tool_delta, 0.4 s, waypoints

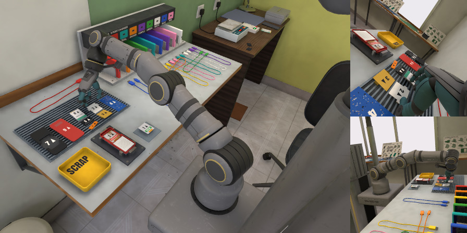R -236 551 642, 14 98 -10, -56 0 -83, 27, tips 13 12 91, 13 67 92, 5 36 62. Base. Camera 586, 7 67 74, 99 -11 0

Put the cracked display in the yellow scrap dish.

R643558513500492501499t500501500i500499500m500500500 B500500500
